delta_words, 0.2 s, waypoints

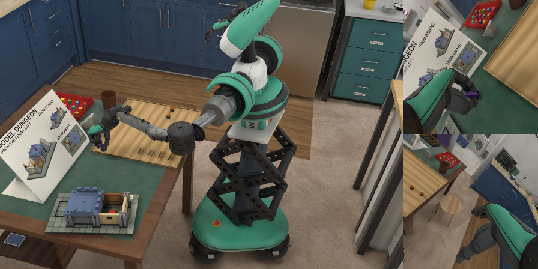R 123 940 1955, -1 100 0, -97 -1 24, 96, tips 15 -12 123, 21 106 124, 4 106 125, -13 107 122, -28 104 102. L -386 1133 1319, 0 99 -13, 85 -7 -52, 11, tips 15 -32 124, 24 -59 125, 6 -59 125, -10 -43 56, -22 -42 51. Base. Camera 1255, 2 62 78, 100 -4 0

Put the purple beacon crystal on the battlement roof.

R near 1 tipaway 0t500500500i500500500r500500500 L up 10 near 80 tipnear 4 ccw 17 tipright 1 close 11t501492498i499505498m500503499r500501500l500500500 B500500500
